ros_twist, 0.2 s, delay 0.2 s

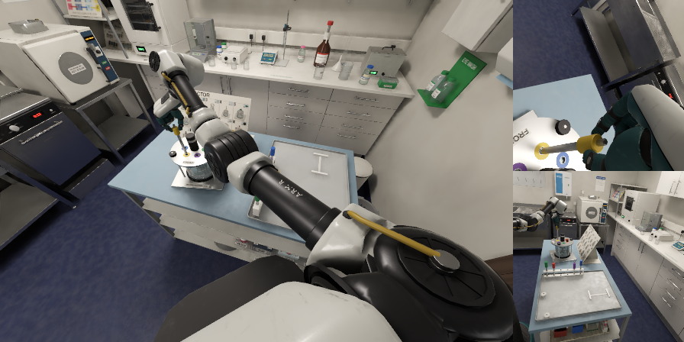R 671 17 302, 20 -2 -98, 15 99 1, 7, tips 15 31 124, 15 61 125, 7 45 63, -10 43 56, -22 42 51. Base. Head -25 50. Camera 64 -34 688, 58 -27 -77, -42 -91 0

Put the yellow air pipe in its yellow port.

twist: {linear: {x: 0.001, y: 0.000, z: -0.020}, angular: {x: 0.00, y: 0.00, z: 0.00}}
gripper: {position: 0.000}
thumb: {thumb_x: 0.000, thumb_y: 0.000, thumb_z: 0.000}
index: {index_x: 0.000, index_y: 0.000, index_z: 0.000}
middle: {middle_x: 0.000, middle_y: 0.000, middle_z: 0.000}
ring: {ring_x: 0.000, ring_y: 0.000, ring_z: 0.000}
little: {little_x: 0.000, little_y: 0.000, little_z: 0.000}
cmd_vel: {linear: {x: 0.000, y: 0.000}, angular: {z: 0.00}}
head: {pan: 0.00, tilt: 0.00}
